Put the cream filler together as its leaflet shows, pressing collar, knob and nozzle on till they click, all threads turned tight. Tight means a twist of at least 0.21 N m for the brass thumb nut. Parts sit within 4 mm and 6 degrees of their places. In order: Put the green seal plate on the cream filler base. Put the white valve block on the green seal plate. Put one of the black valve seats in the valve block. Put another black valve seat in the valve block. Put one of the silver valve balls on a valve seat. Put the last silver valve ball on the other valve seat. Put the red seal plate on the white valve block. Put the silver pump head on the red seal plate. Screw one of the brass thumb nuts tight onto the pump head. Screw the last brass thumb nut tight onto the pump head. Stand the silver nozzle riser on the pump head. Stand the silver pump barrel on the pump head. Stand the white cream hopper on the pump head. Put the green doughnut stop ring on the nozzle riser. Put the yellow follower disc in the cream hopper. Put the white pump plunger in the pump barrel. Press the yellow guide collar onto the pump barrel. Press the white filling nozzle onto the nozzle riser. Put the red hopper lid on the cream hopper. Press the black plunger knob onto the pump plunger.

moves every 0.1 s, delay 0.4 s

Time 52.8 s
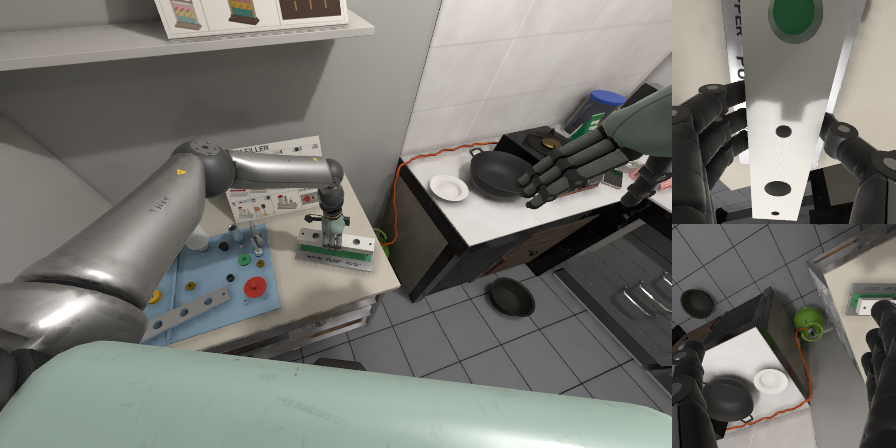C553 R586563312499600500400499510126t500425645i523574647m500574647r477574647e613492241 L492676362506600498518501598048t500533644i523468646m500468646r477468646e434567327

L496498496
L496500497
L499501499
hold
hold
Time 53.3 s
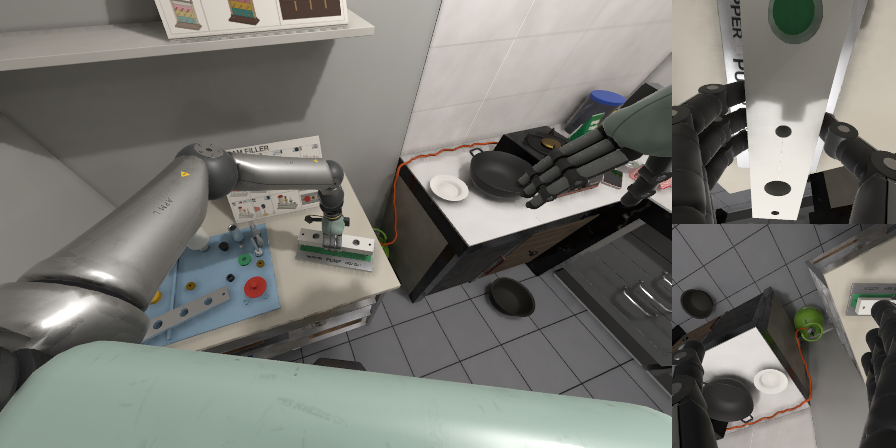C553 R586563312499600500400499510126t500425645i523574647m500574647r477574647e613492241 L492677362506600498518501598048t500533644i523468647m500468646r477467647e434568327

hold
L499503499
L499510499
L499515498
L499516499
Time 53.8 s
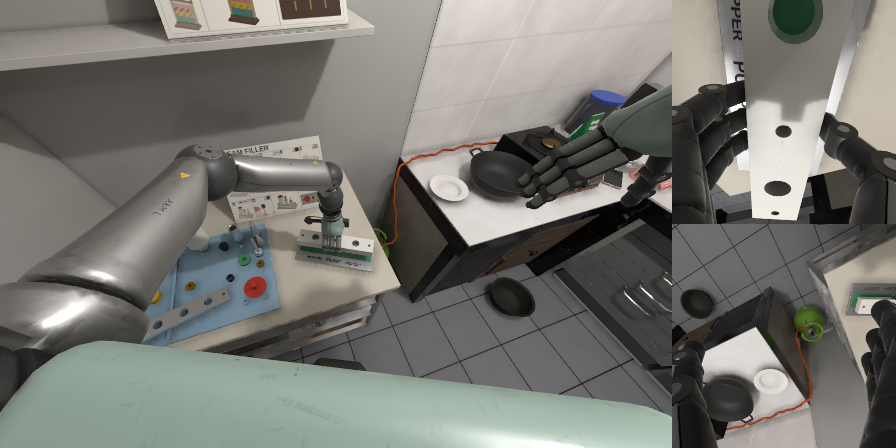C553 R586563312499600500400499510126t500425645i523574647m500574647r477574647e613492241 L492678362506600498518501598048t500533644i523468647m500468646r477467647e434568326

L499514499
L499510499
L499504499
L499500498
hold
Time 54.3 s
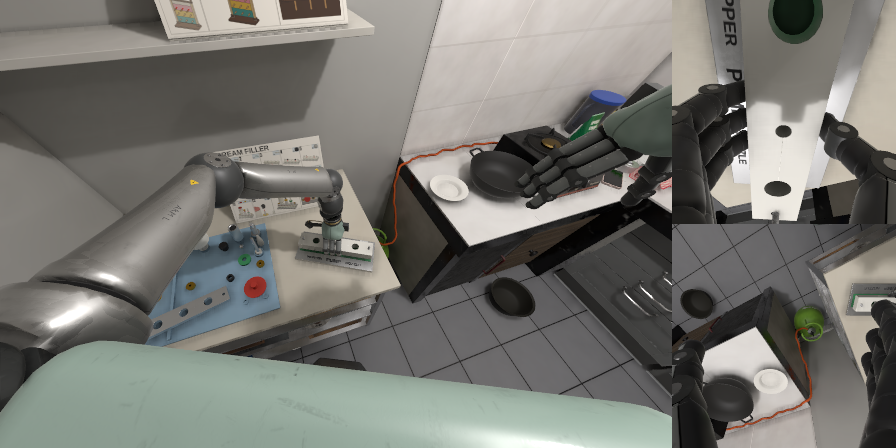C553 R586563312499600500400499510126t500425645i523574647m500574647r477574647e613492241 L492685362506600498518501598048t500533644i523468647m500468646r477467647e436573325

hold
L499501499t500481495i500511499m500514497r500511499
Lt500493502i500491503m500500502r500491503
Lt500515506i500459499m500480504r500459499
Lt500537502i500442489m500464501r500442489
Lt500540498i500450484r500450484
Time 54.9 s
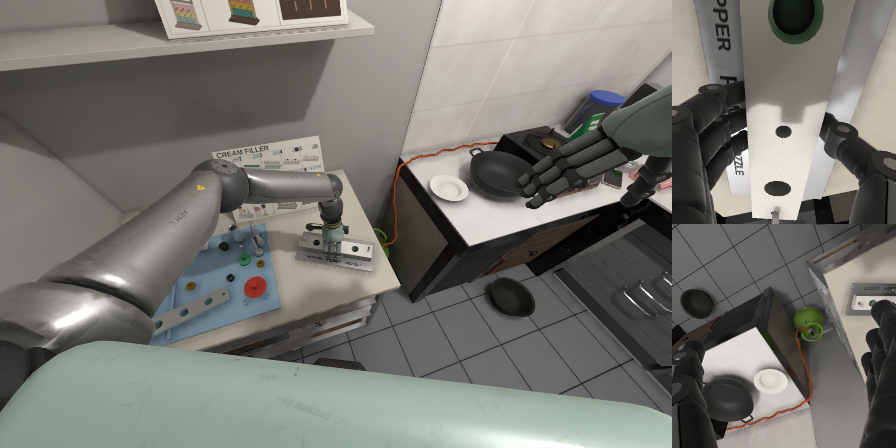C553 R586563312499600500400499510126t500425645i523574647m500574647r477574647e613492241 L492688362506600498518501598048t500533644i523468647m500468646r477467647e438575325

Lt500530495i500474488m500479496
Lt500515496i500487491m500490497r500487491
Li500493495m500494498r500493495
Li500494496r500495497
L497494499t500498500i500494496m500503500r500495496
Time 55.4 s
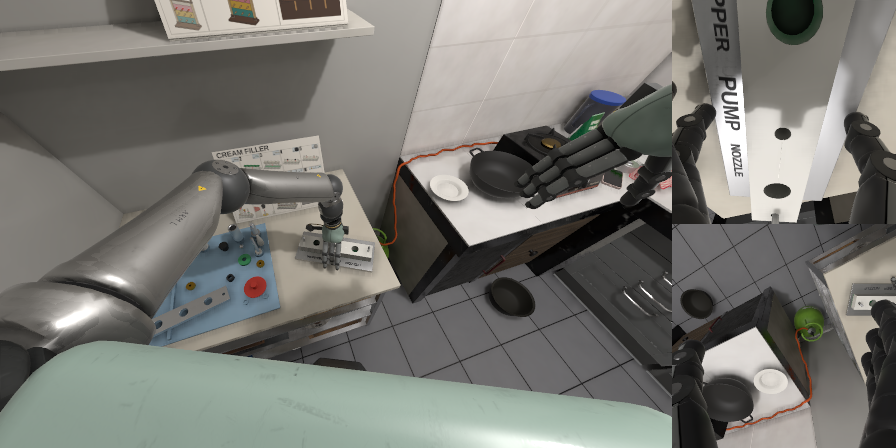C553 R586563312499600500400499510126t500425645i523574647m500574647r477574647e613492241 L492689362506600498518501598106t500560649i523415641m500436649r477415641e438575325

L495487499t500493500m500508500
L488482498500501500500t500490500m500510500
L475482496500503500500t500490499m500510499
L463483495500505500500t500491499m500510499
L454484495500507501500t500493500m500510500
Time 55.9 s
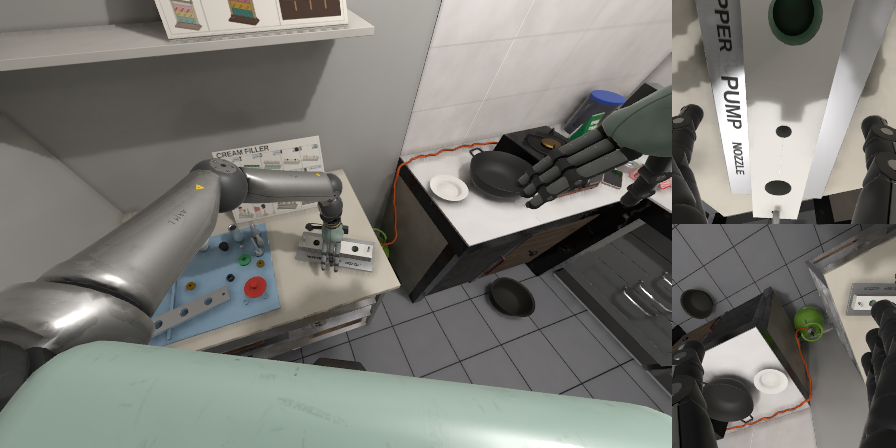C553 R586563312499600500400499510126t500425645i523574647m500574647r477574647e613492241 L491687362506600498518501598126t500573645i523398630m500429647r477399630e437575325

L451485495500507501500t500494500m500511500e462481497
L449484495500507500500t500494500m500511501
L450483494500507500500t500493499m500511500
L450483494500507501500t500492499m500511500
L449484494500508501500t500492500m500512500
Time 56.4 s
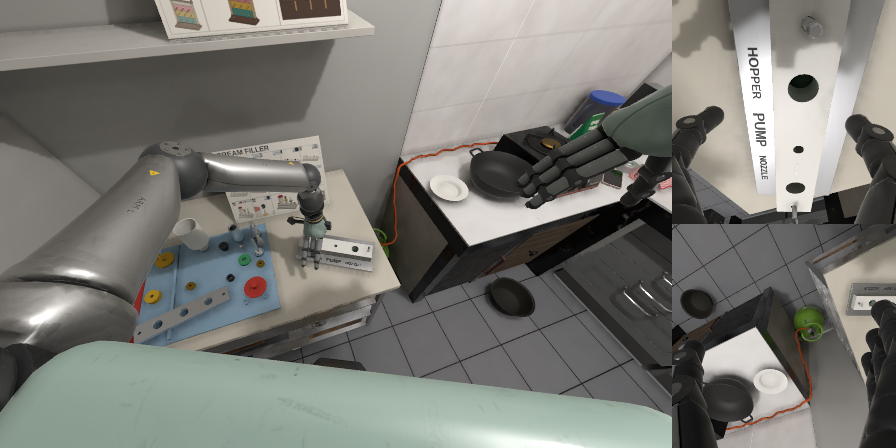C553 R586563312499600500400499510126t500425645i523574647m500574647r477574647e613492241 L474678361505600498526500597097t500560645i523397629m500446646r477398629e421567326

L449484494500508500500t500491500m500512500
L451484494500507500500t500491500m500511500
L450484494500507501500t500491500m500505500e471483482
L451484495500507501500t500491500m500504500
L454485495500506501500t500491500
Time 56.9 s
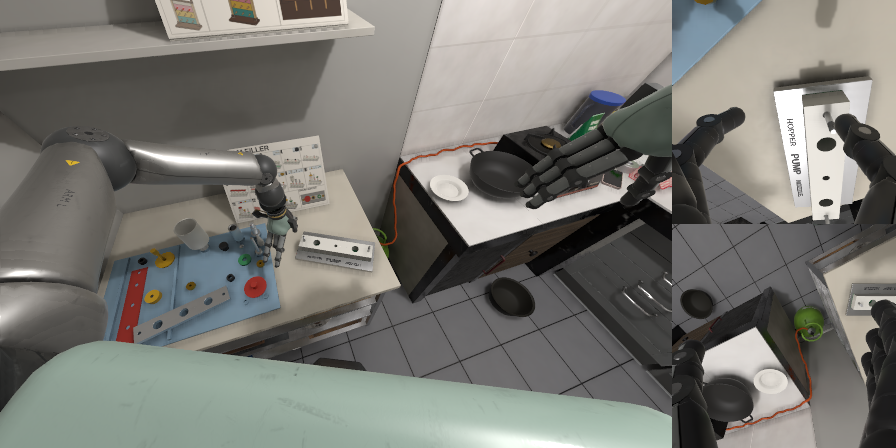C553 R586563312499600500400499510126t500425645i523574647m500574647r477574647e613492241 L447670358504600499540500592070t500550645i523397629m500463647r477398629e398557320

L463488496500505500500t500489500
L474491497500504500500t500497500m500506499r500500501e484502487
L484494498t500489498i500503502m500519495r500502502e491506492
Lt500498500i500501500m500499500r500500501
Lt500497500i500499499
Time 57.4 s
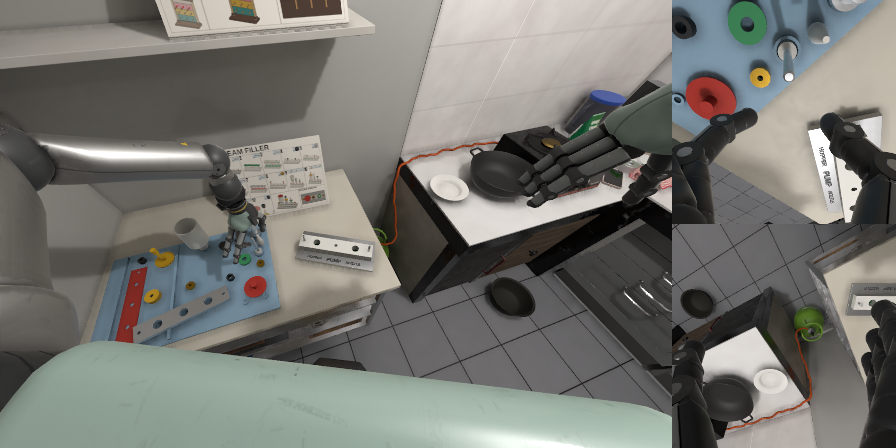C553 R587563312499600500400499510126t500425645i523574647m500574647r477574647e613492241 L421661355503600499551500586049t500537645i523397629m500471647r477398629e380548309

Lr500499499
hold
hold
hold
B500508499
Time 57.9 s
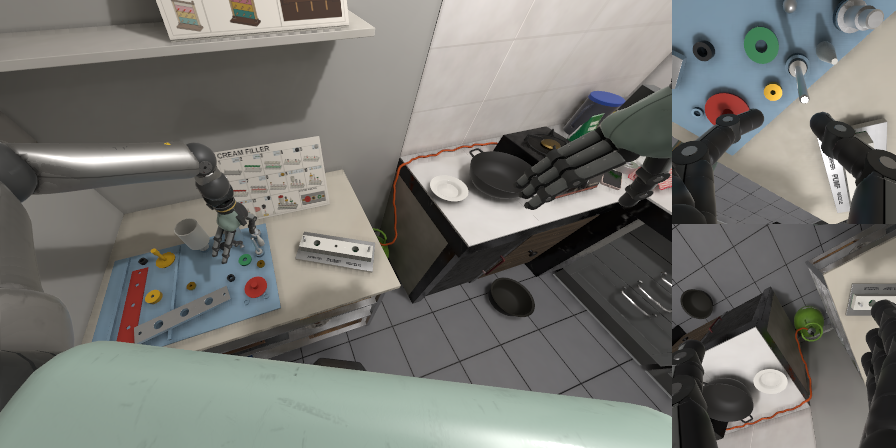C553 R586564312499600500400499510126t500425645i523574647m500574647r477574647e613492242 L415660355503600498553500585039t500530645i523398629m500474646r477398629e375550305

B499522499
B498537499
B498546500
B498551500
B498548500
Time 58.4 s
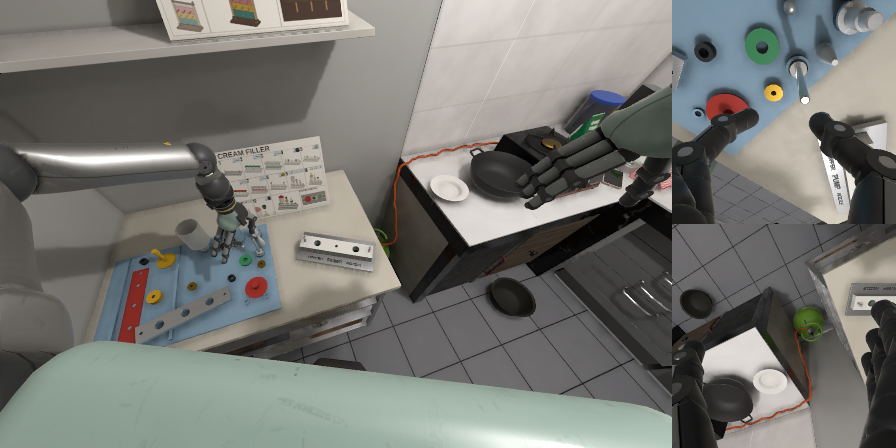C553 R586564312499600500400499510126t500425645i523574647m500574647r477574647e613492242 L414660355502600498553500585040t500530645i523397629m500472646r477398629e374550305

L502498499500501500500 B498540499
B498528499
L507496498500500501500 B499512500
L507497498
hold
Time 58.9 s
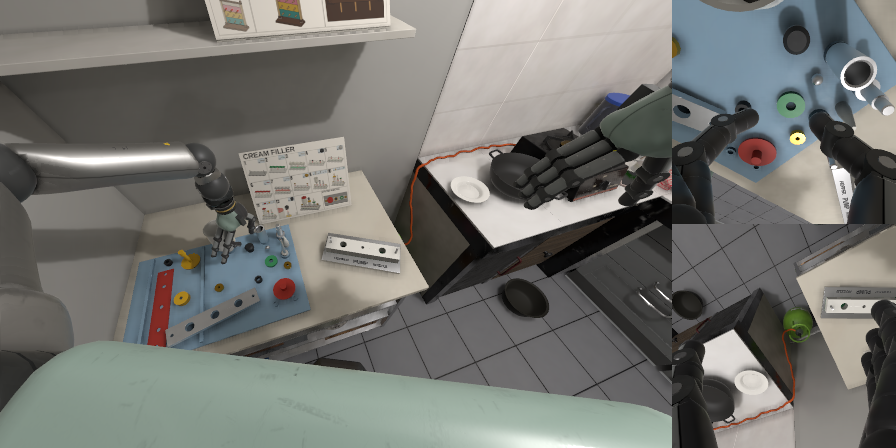C553 R587563312500600500400500510126t500425645i523574647m500574647r477574647e618492241 L416661355503600498553500585040t500530645i523397629m500472646r477398629e380550304

hold
hold
hold
hold
hold
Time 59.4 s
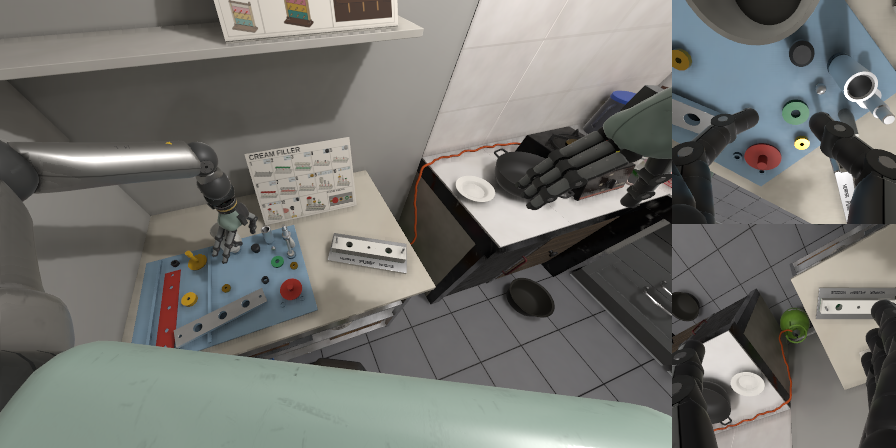C553 R587564312499600500400499510126t500425645i523574647m500574647r477574647e612492242 L415660355502600498554500584040t500530645i523397629m500472646r477398629e374550305

hold
hold
L500490499
L496480498
L484474497500502500500
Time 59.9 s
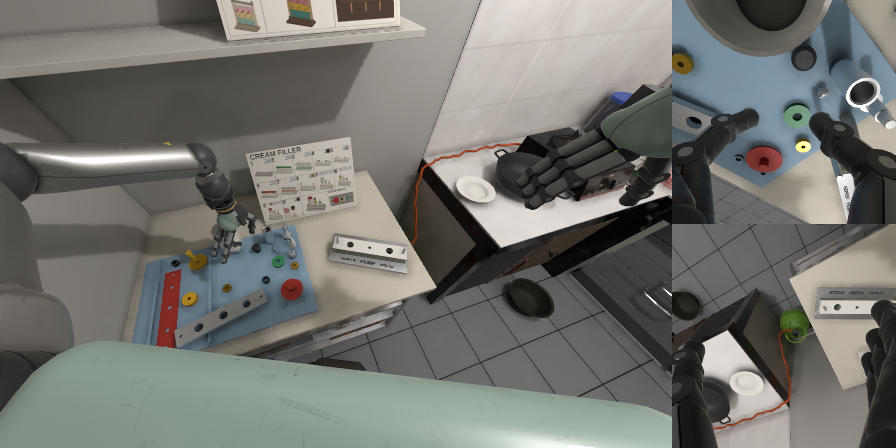C553 R587564312500600500400500510126t500425645i523574647m500574647r477574647e614492242 L415660355503600498553500585040t500530645i523397629m500472646r477398629e376550305

L471473496500505500500
L459482495500506500500
L452495494500507501500
L448503494500508501500
L447504495501508501500e487500482
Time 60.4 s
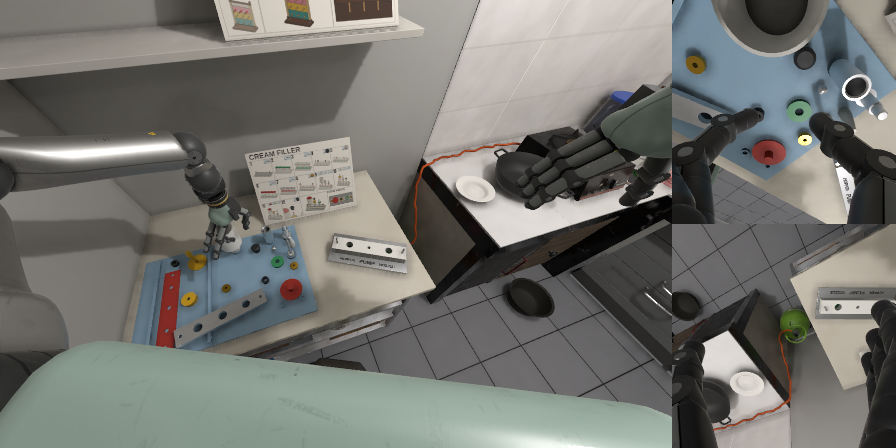C553 R586564312499600500400499510126t500425645i523574647m500574647r477574647e613492241 L412653355503600498554500584040t500530645i523397629m500472646r477398629e372547302

L448504495501508501500e487504482
L447503494501508501500e488509483
L447503493500507501500
L448504494500507501500
L449505494501508501500
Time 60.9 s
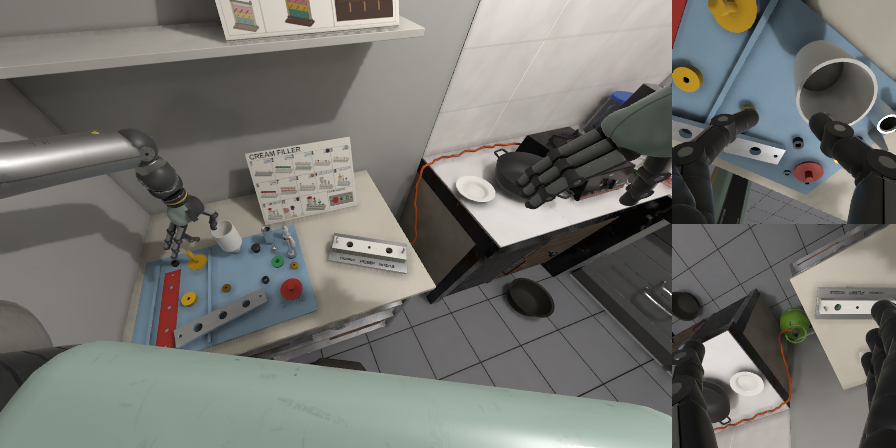C553 R587563312499600500400499510126t500425645i523574647m500574647r477574647e613492242 L383650352501600499567500574040t500530645i523397629m500472646r477398629e363545290

L450507494501508501500
L456515495501507501500e501511502
L464524496501505501500e503517507
L476531497501503501500e506518509
L487536497500502500500
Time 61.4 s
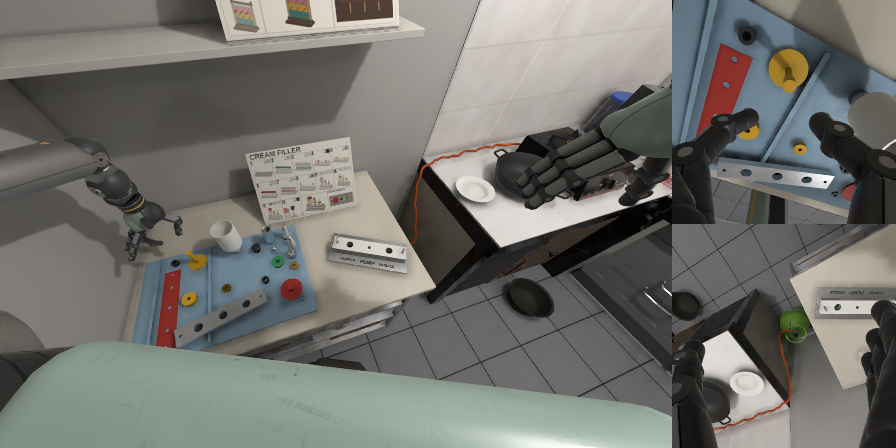C553 R587564312499600500400499510126t500425645i523574647m500574647r477574647e614492242 L354653349501600499577500564040t500530645i523397629m500472646r477398629e358550283

L496537498
L500534499501500501500
L501528499
L501519499
L501509499
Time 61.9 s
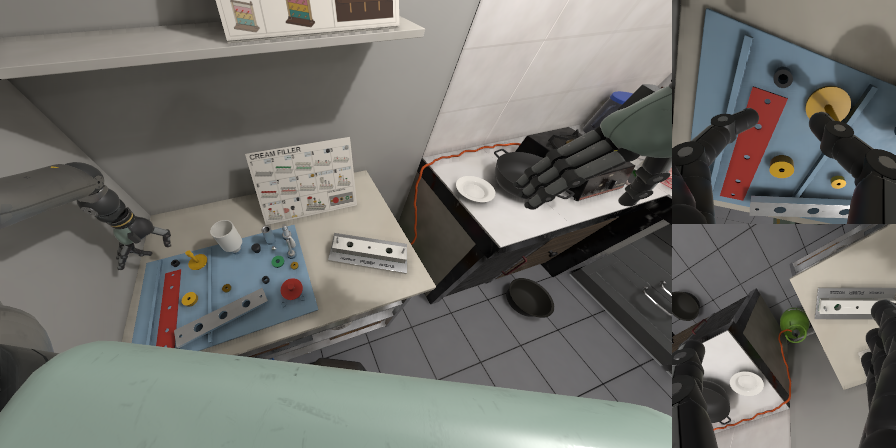C553 R587564312500600500400500510126t500425645i523574647m500574647r477574647e614492242 L339670348501600499582500558040t500530645i523397629m500472646r477397629e361558286

hold
hold
hold
hold
L500506498
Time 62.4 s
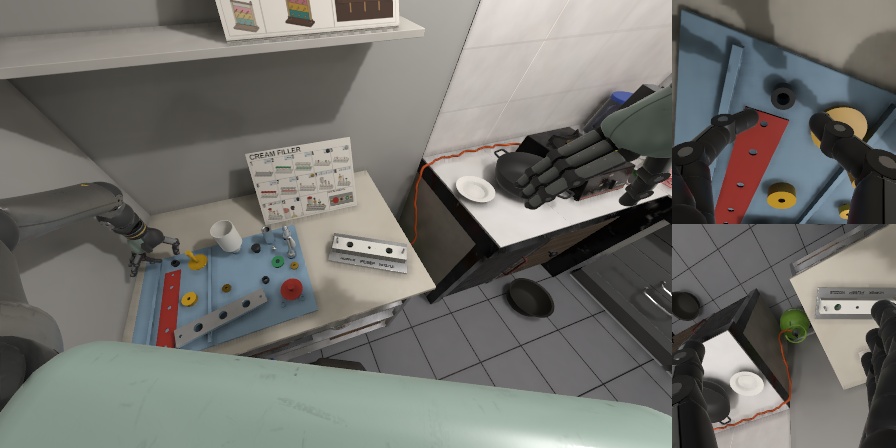C553 R587564312500600500400500510126t500425645i523574647m500574647r477574647e614492242 L339681348500600500582500558040t500530645i523397629m500472646r477397629e364565291

L500514498
L500517499
L501517499
L500514499
L501510499
L501505498500500500500
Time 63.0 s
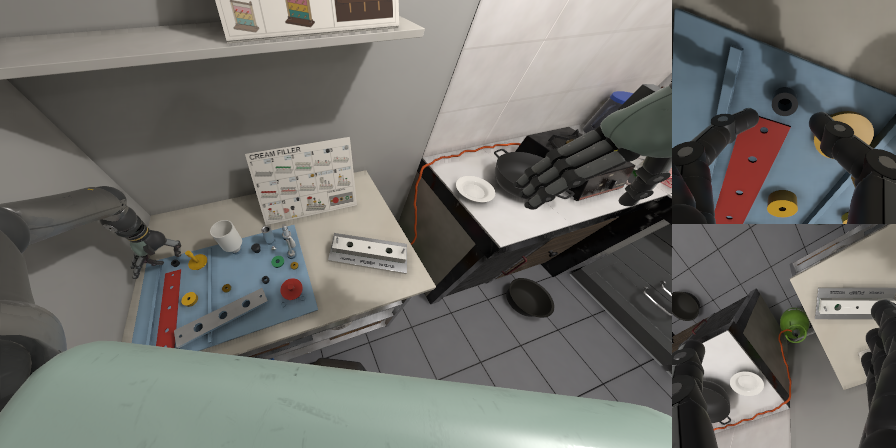C553 R587564312500600500400499510126t500425645i523574647m500574647r477574647e614492242 L339686348500600500582500558040t500530645i523397629m500472646r477397629e365567292

hold
hold
Lt500499500m500501500
Lt500495500m500505500
Lt500492500m500508500
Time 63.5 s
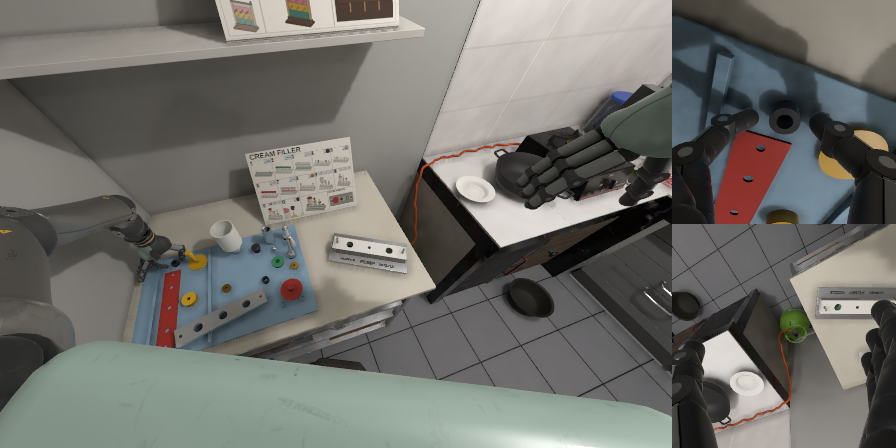C553 R587564312500600500400500510126t500425645i523574647m500574647r477574647e614492242 L339692347500600500582500558040t500530645i523397629m500472646r477397629e369573294

Lt500489500m500511500
Lt500498500m500503500
Lt500495499i500504504m500508498r500504504
L500499499t500499499i500501500m500503499r500500501
Lt500495499i500502502m500507498r500503502
Lt500493498i500506505m500509497r500505504
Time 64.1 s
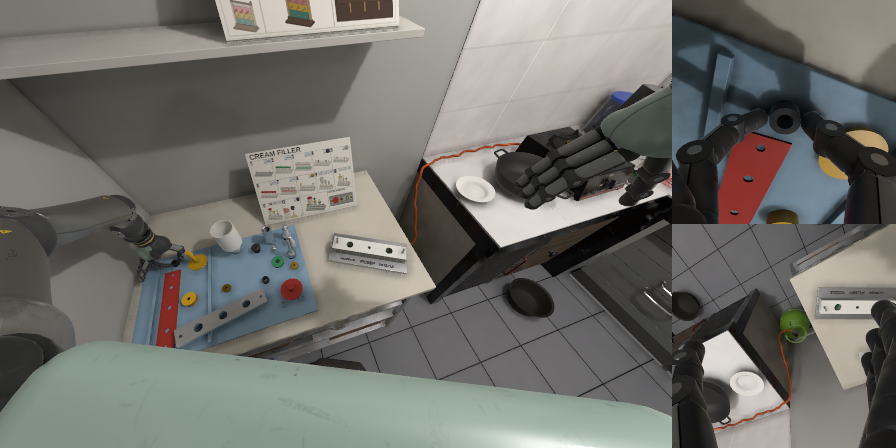C553 R587564312500600500400499510126t500425645i523574647m500574647r477574647e614492242 L339692347500600500582500558026t500523645i523397629m500479647r477397629e369573294

Lr500507506
Li500506505r500505504
Li500506505r500504503
L501498499i500507505
Li500505503r500503502
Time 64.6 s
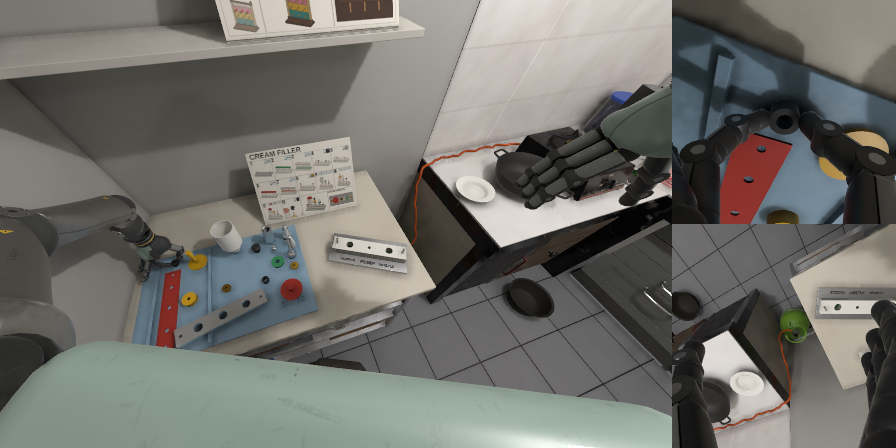C553 R587564312500600500400500510126t500425645i523574647m500574647r477574647e614492242 L339692347500600500582500558021t500521644i523402633m500482646r477405635e369573294

hold
Li500503502
Li500505503r500501501
L501497499
L501489499
L501479499
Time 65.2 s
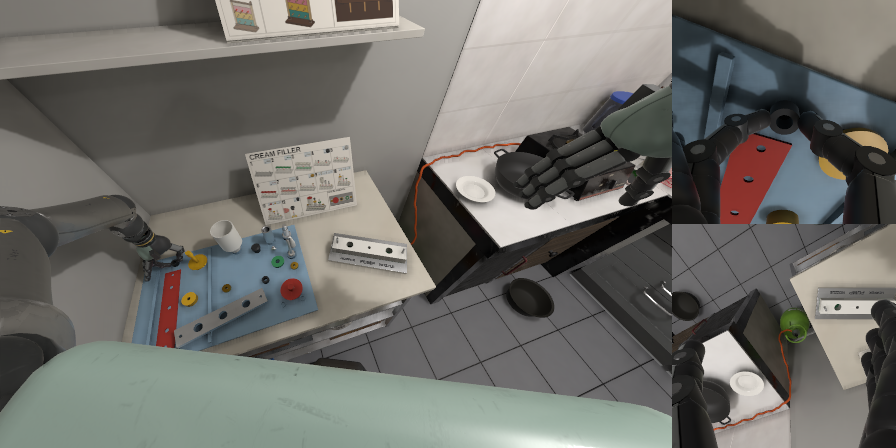C553 R587564312500600500400500510126t500425645i523574647m500574647r477574647e614492242 L339692348500600500582500558021t500520644i523411640m500482646r477411640e369573294

L501467498i500502501r500499499
L502458498
L509454497
L518456496500501500500
L531466495
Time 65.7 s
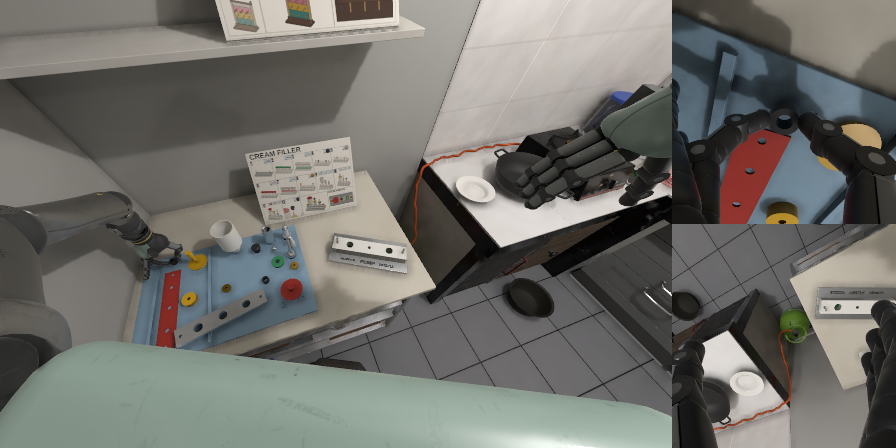C553 R587564312500600500400500510126t500425645i523574647m500574647r477574647e614492242 L339688348500600500582500558021t500520644i523416643m500482646r477413641e367570293

L544477494
L552488493499501500500
L555496492
L555500491500501499500
L556500492500502499500e504498508
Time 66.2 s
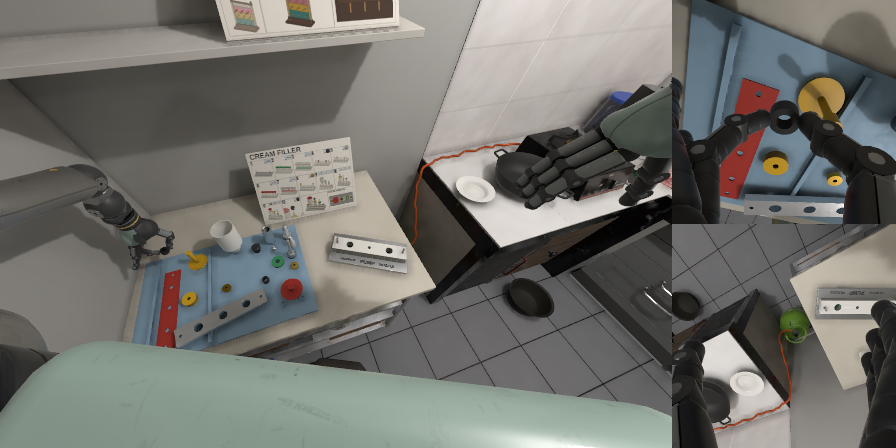C553 R587564312500600500400500510126t500425645i523574647m500574647r477574647e614492242 L347666347500600501582500557021t500520644i523417643m500482646r477415643e358557282

L555500493e508497515
L556500494
L555500494500501499500
L556500496500502499500
L555500499
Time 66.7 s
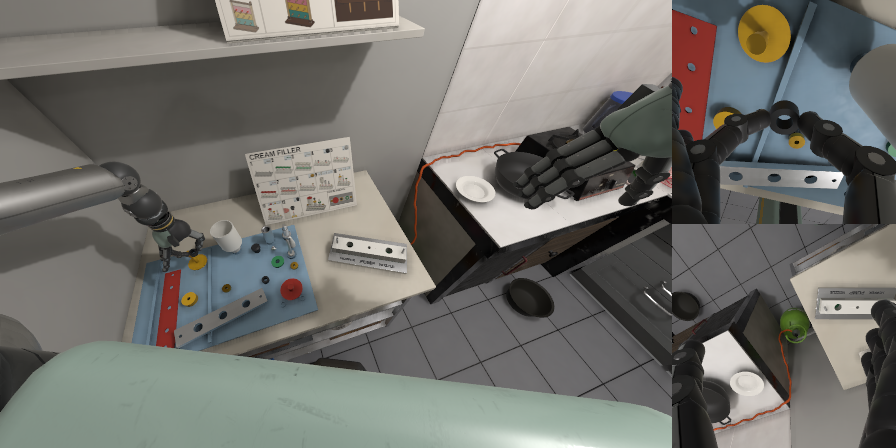C553 R587564312500600500400500510126t500425645i523574647m500574647r477574647e614492242 L376664343500600500583500555021t500520644i523418643m500482646r477415643e357555281

L556500500500501500500e523501531
L555500502500501500500e528500534
L554499505500501500500
L555499506500502500500
L553500507
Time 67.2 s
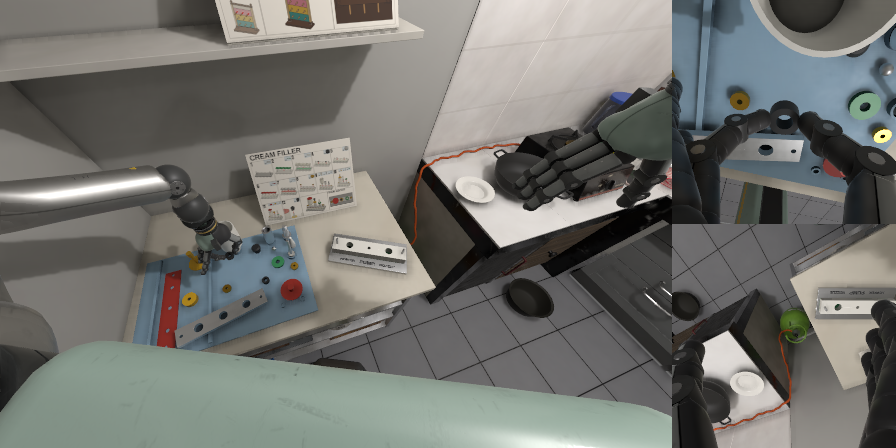C553 R587565312500600500400500510126t500425645i523574647m500574647r477574647e614492242 L406665341500600500584500554021t500520644i523418643m500482646r477415643e364557292

L555500509500501499500
L554500509500501499500
L553500510
L552500509500502500500e548503523
L547500508
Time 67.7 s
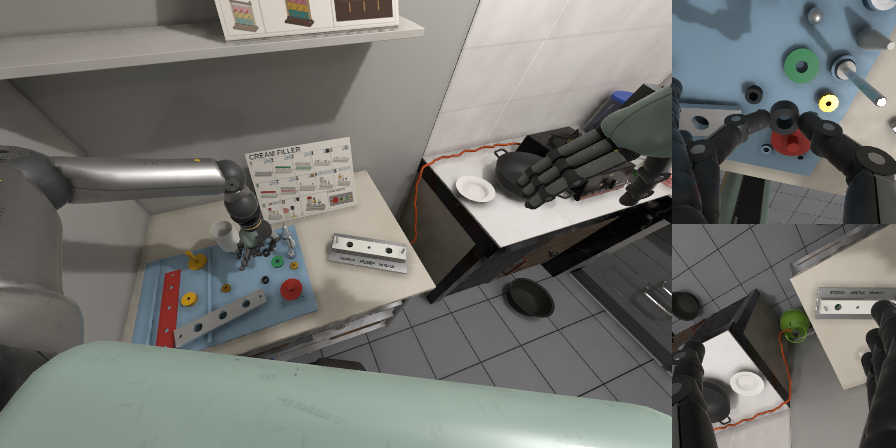C553 R586564312500600500400499510126t500425645i523574647m500574647r477574647e613492242 L436664345500600500586500552021t500520644i523418643m500482646r477415643e381557310

L540501507501501500500
L526507504
L512512502
L502508500
hold
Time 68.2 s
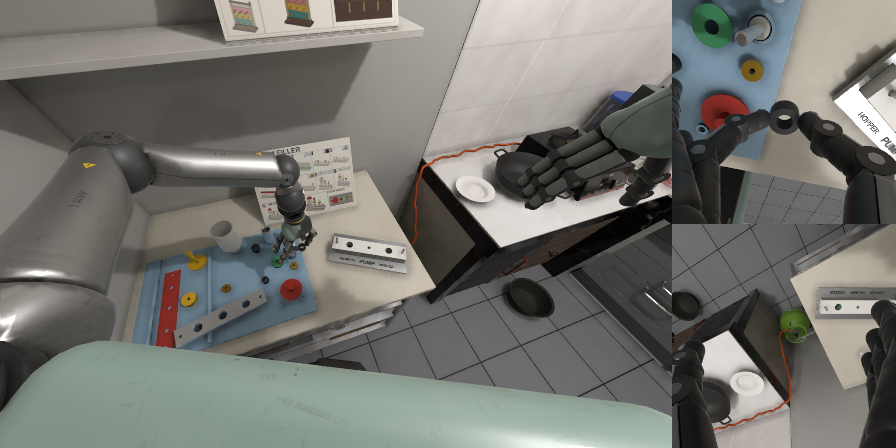C553 R586564312499600500400499510126t500425645i523574647m500574647r477574647e613492241 L465665350500600499587500550021t500520644i523418643m500482646r477415643e405560323

L498499499
hold
hold
hold
L498500499
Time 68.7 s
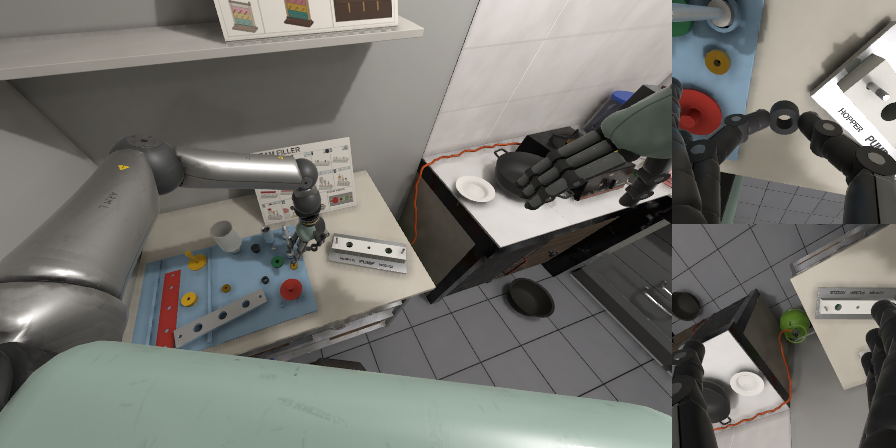C553 R586564312499600500400499510126t500425645i523574647m500574647r477574647e613492241 L473669352500600500587500549021t500520644i523418643m500482646r477415643e413563325

hold
L498500499
hold
hold
hold
